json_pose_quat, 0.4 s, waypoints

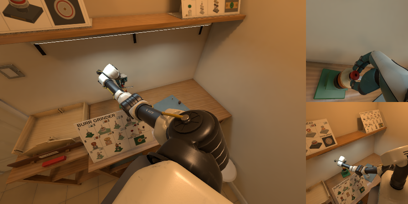R 637 -461 225, 0 0 -100, 46 -89 0, 26, tips 13 26 124, 24 67 125, 6 68 126, -9 40 58, -22 41 52. Base. Head -55 49. Camera 39 -68 773, 38 -54 -75, -82 -58 0
{"arm": {"position": [0.637, -0.461, 0.225], "rotation": [0.002, -0.971, -0.237, 0.000], "gripper": 0.026, "thumb": [0.013, 0.026, 0.124], "index": [0.024, 0.067, 0.125], "middle": [0.006, 0.068, 0.126], "ring": [-0.009, 0.040, 0.058], "little": [-0.022, 0.041, 0.052]}, "base": [0.000, 0.000, 0.000], "head": [-0.955, 0.847]}

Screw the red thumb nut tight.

{"arm": {"position": [0.637, -0.462, 0.224], "rotation": [0.001, -0.820, -0.572, 0.003], "gripper": 0.028, "thumb": [0.014, 0.025, 0.124], "index": [0.024, 0.068, 0.125], "ring": [-0.010, 0.040, 0.065], "little": [-0.022, 0.039, 0.056]}}
